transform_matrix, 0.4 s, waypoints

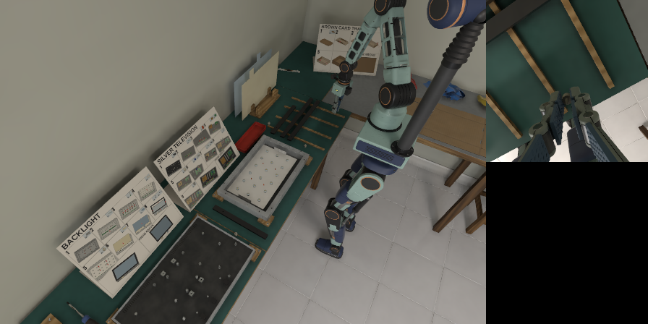R 295 -214 84, 0 -1 -100, -27 -96 1, 12. Base. Camera 8 1225 1226, 35 -55 -76, -84 -54 0
matrix: 0.962 -0.274 -0.003 0.295 -0.274 -0.962 -0.008 -0.214 -0.001 0.009 -1.000 0.084; gripper: 0.012
base: 0.000 0.000 0.000

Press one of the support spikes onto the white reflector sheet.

matrix: 0.887 -0.461 -0.028 0.371 -0.461 -0.888 0.004 -0.074 -0.027 0.009 -1.000 0.096; gripper: 0.000
